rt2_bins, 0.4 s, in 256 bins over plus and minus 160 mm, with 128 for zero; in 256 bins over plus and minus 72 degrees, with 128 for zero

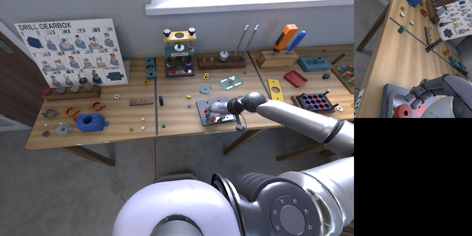R 385 -205 43, -1 -1 -100, 54 84 -1, 35, tips 12 15 105, 20 63 105, 5 63 105, -9 34 54. Base. Head -6 63. Camera 113 -9 614, 45 -4 -89, -10 -99 0

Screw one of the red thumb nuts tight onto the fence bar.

0 128 127 128 128 127 202 144 128 128 128 128 128 128 128 128 128 128 128 128 128 128 128 128 128
